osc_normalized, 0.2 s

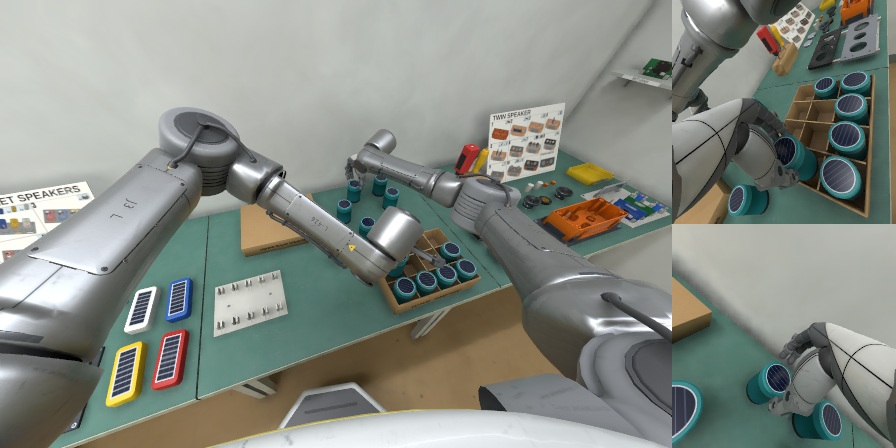R 849 -188 96, 0 0 -100, 95 31 0, 65, tips 12 10 134, 25 91 136, 7 91 136, -11 43 71. L 453 -227 143, 0 0 -100, -82 57 0, 50, tips 13 -16 134, 26 -81 136, 7 -81 136, -11 -47 60. Base. Camera 135 -13 650, 66 -9 -74, -14 -99 0

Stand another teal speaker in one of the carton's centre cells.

[-0.001, 0.002, -0.082, 0.000, 0.000, 0.000, 0.08, 0.011, 0.043, 0.000, 0.000, -0.042, 0.000, 0.000, -0.044, 0.000, 0.000, 0.000, 0.000, -0.003, 0.001, -0.082, 0.000, 0.000, 0.000, 0.33, 0.000, 0.000, 0.000, 0.000, 0.000, 0.000, 0.000, 0.000, 0.000, 0.000, 0.000, 0.000, 0.000, 0.000, 0.000]
